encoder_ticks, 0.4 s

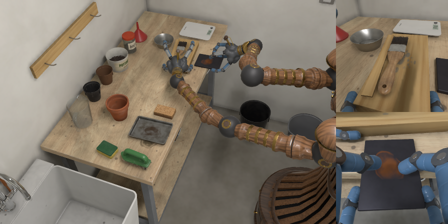R joints -34 103 103 124 146 79 -149, 768 -426 42, 85 0 -53, -38 -70 -60, 88, tips 0 -36 171, 27 0 168, 20 72 177, -75 -21 177. L joints -6 75 -60 35 -50 36 -122, 967 -322 102, 33 -93 -12, -68 -33 66, 195, tips 0 118 172, 112 0 175, 1 -117 173, -118 2 172. Torso joints 150. Camera 329 1257 1455, 28 -61 -74, -93 -37 -5
1665,3219,3219,3457,3713,2947,350,88,0,-36,171,27,0,168,20,72,177,-75,-21,177,1978,2906,1364,2447,1476,2455,660,195,0,118,172,112,0,175,1,-117,173,-118,2,172,150

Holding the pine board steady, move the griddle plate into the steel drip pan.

1663,3219,3217,3458,3711,2947,350,90,0,-56,179,57,0,179,-1,51,178,-50,0,178,1980,2911,1361,2453,1474,2451,667,195,0,126,169,126,0,168,0,-127,168,-126,-1,168,151
